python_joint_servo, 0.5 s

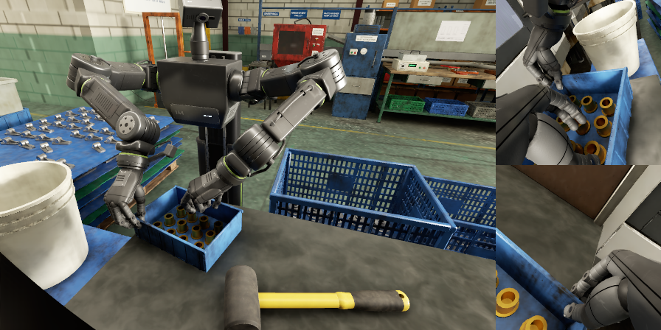R joints 102 -1 -113 72 -109 56 -89, 609 110 52, 1 18 -98, 100 -6 0, 0, tips 12 31 105, 17 44 106, 3 44 104, -11 40 102, -23 41 92. L joints -60 128 42 91 153 -46 -53, 524 225 62, -18 -15 -97, -51 86 -4, 37, tips 12 -14 104, 20 -64 105, 6 -64 105, -8 -34 49, -18 -33 44. Torso joints 718. Camera 940 448 424, -84 -24 -48, -29 96 3
right.servo_j([1.786, -0.018, -1.971, 1.249, -1.897, 0.983, -1.547])
right.gripper.move(0.000)
right.move_thumb(0.012, 0.031, 0.105)
right.move_index(0.017, 0.044, 0.106)
right.move_middle(0.003, 0.044, 0.104)
right.move_ring(-0.011, 0.040, 0.102)
right.move_little(-0.023, 0.041, 0.092)
left.servo_j([-1.041, 2.241, 0.725, 1.581, 2.664, -0.808, -0.921])
left.gripper.move(0.037)
left.move_thumb(0.012, -0.014, 0.104)
left.move_index(0.020, -0.064, 0.105)
left.move_middle(0.006, -0.064, 0.105)
left.move_ring(-0.008, -0.034, 0.049)
left.move_little(-0.018, -0.033, 0.044)
torso.move(0.718)

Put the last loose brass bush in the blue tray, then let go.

right.servo_j([1.785, -0.019, -1.971, 1.245, -1.896, 0.983, -1.549])
right.move_thumb(0.011, 0.043, 0.101)
right.move_index(0.017, 0.037, 0.103)
right.move_middle(0.003, 0.043, 0.104)
right.move_ring(-0.010, 0.036, 0.100)
right.move_little(-0.023, 0.040, 0.092)
left.servo_j([-0.532, 2.039, 0.452, 1.873, 2.373, -0.785, -0.456])
left.gripper.move(0.060)
left.move_thumb(0.012, -0.003, 0.104)
left.move_index(0.020, -0.075, 0.105)
left.move_middle(0.006, -0.076, 0.105)
left.move_ring(-0.008, -0.034, 0.053)
left.move_little(-0.017, -0.033, 0.048)
